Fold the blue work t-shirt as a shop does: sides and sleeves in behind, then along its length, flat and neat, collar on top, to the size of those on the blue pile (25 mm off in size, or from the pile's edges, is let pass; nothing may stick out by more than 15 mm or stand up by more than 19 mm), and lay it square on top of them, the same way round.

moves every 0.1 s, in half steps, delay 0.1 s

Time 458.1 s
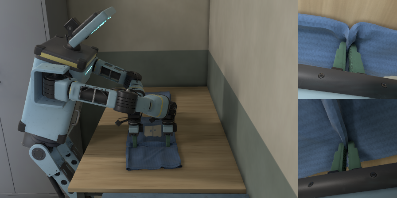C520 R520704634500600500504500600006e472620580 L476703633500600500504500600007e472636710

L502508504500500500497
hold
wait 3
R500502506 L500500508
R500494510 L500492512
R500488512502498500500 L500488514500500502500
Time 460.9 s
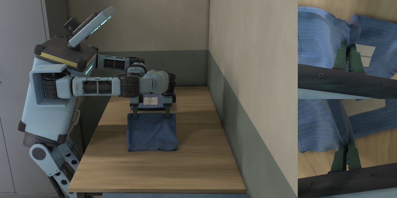C520 R521672662500600509503491600006e475607595 L477671662499600508504492600007e478619735

R501466532504502500500 L499466532504500500500
R501466532 L501466532
R501466530502500500500e499480526 L501466532504500500500
R501466532504500500500e499478526 L499468532e497472526
R501466530504500500500 L499468532504500500500e497458526
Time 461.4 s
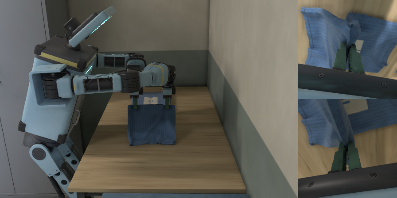C520 R521663670500599511504489599006e475603602 L477662670500599511504489599007e477613742

R501466532 L501466530e495450526
R501466532502500500500 L501466530504500500500e493460528
R501466532504500500500 L501466532e493472524
R501468528504500500500 L499468530504500502500e493480524
R501474522 L501474522e494478514
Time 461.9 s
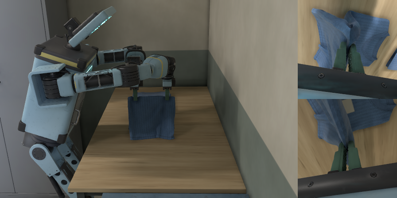C520 R521654679500599514503486599006e474598609 L477653679500599514503486599007e475603749

R501474516502500498500 L501478516e492472514
R498484514504500500500 L498482512502502500500e494472510
R500482514 L500480512504500500500e494470508
R500484512 L500484512504500500500
R500480512502500500500 L500480512
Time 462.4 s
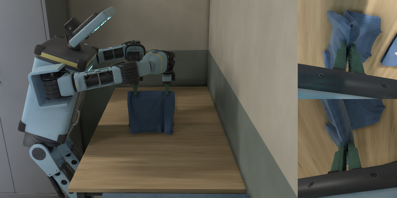C520 R521648684500599516503484599006e473596613 L477647684500599516503484599007e474596753

R500482512504500500500 L498482514502500500500e494482508
R500482512 L500482512502500500500e494478506
R500488506 L500490506e496484504
L500496502
hold
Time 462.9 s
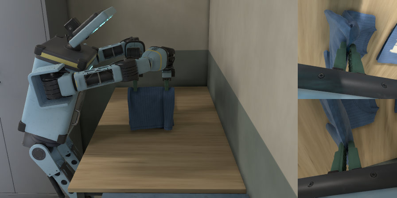C520 R521644687500598518503482598006e472594616 L477642687500598517503483598007e472592755

hold
hold
hold
hold
hold
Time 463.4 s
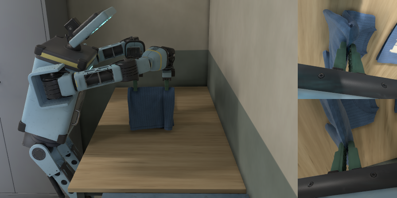C520 R521644687500598518503482598006e472594616 L477642687500598517503483598007e472591755

hold
hold
hold
hold
hold
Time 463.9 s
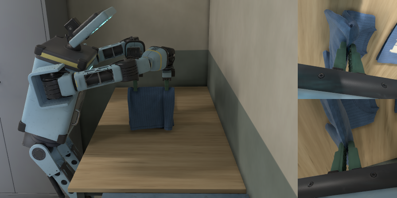C520 R521644687500598518503482598006e472594616 L477642687500598518503482598007e472591755

hold
hold
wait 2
R500498502502492498500 L500498500502504500500
R500496502502484496500 L500496500502506500500
R500496500502482496500 L500496500502508502500
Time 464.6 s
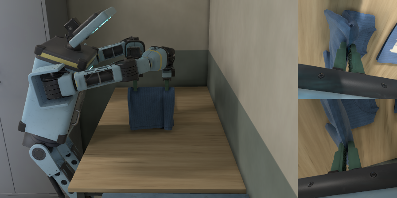C520 R521644687500598518501482598006e472594616 L477642687500598518504482598007e472591754

R500496498502482496500 L500496500502508502500
R500496500502480496497 L500496498502508500500
R500496500502480496500 L500496498502508500500e498482496
R500496500502480496500 L500496500502508502500e496476496
R500496500502480494500 L500494500502508502500
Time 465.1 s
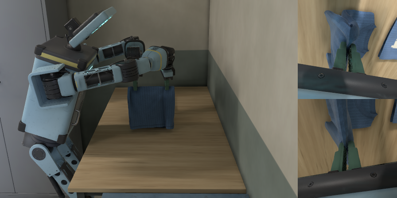C520 R521643687500598520482481596006e473594615 L477641687501598520511480597007e472590753

R500496500502480496500 L500496500502508502500e498486496
R500496500502482496500 L500496498502508500500
R500498500500488498500
R500500500
L500500502
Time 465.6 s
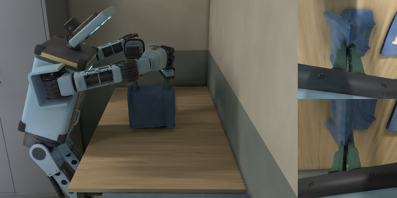C520 R521642687501598521466481592006e473594614 L477640686501598521517479596007e472586752

hold
hold
hold
hold
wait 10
R500506492 L500506492500502502500
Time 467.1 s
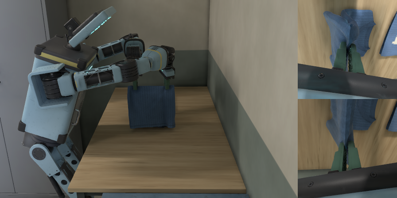C520 R521642687501598521466481592006e473594614 L477640687501598521517479596007e472586752

R499512484 L500512486500504502500
R499516480 L499516484500506502500
R497514480502500498500 L499514482500506502500
R497514480 L497512482
R499512478500500500500 L497512480
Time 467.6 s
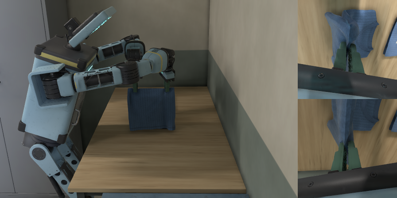C520 R521645683501598521466480592006e474596609 L477643683500598521521479596007e473588749

R499512480 L499512480
R499512480e501498478 L499512480
R499512480500502500500 L499512480
R499512480 L497512480
R499514480 L499512480
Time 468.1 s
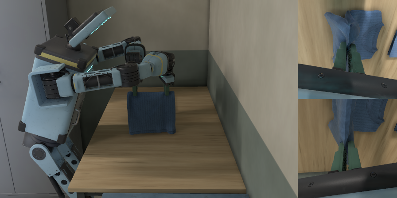C520 R521648677502598521467481592006e474597602 L477646678500598521521479595007e475590744

R499512478500500502500 L499512480
R499512480500502502500 L499512480
R499512480 L497514480
R497514480 L497514480
R497514480500502500500 L499512478
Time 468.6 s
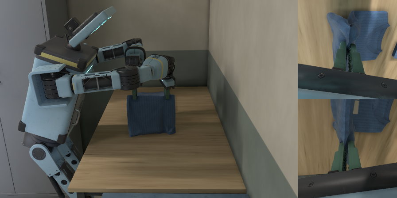C520 R520651672501598521469480593006e475599597 L477650673500598521521479595007e477592738

R499520476 L499518476498500500500
R501526472500504500500 L499526474498498500500
R499530472500506502500 L499530472
R499530472500506502500 L499528470500498500500
R499530472500504502500 L497530472500498500500
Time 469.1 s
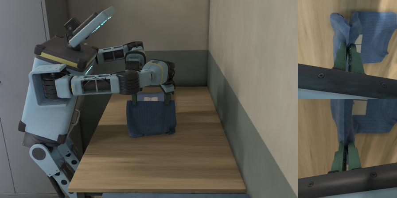C520 R520657665501598521472480594006e475602590 L477656666500598520520480596007e478595732

R499528472500504500500e497506476 L497530472498496498500
R497528472498506500500 L499528472
R499528472498506502500 L499528472500498500500
R499532472500504502500 L499530472500498500500
R499530470500506500500 L499530472
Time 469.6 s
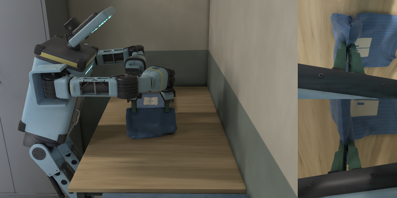C520 R520665658501598520477481595006e474605584 L476664658500598520517480597007e479600724

R499528472500506502500 L497530472498498500500
R499530474500506502500 L497528472498496500500e499512470
R499530472498506500500 L499528472
R499530470498506500500 L499530472500498500500
R499528472500504502500 L499530472500498500500
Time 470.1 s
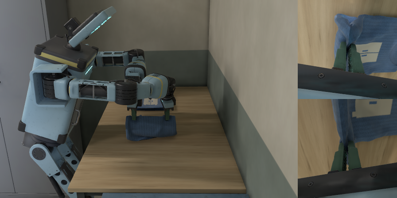C520 R520674650502598519483481597006e472609577 L476672651500598519515481597007e479604716

R499528472500504502500 L499528472500498498500
R499528472500506500500 L499528472498498498500
R497530472500506500500e495508482 L497530472498498500500
R497530472500506502500 L499530472500496500500
R499528472500506502500 L499530472
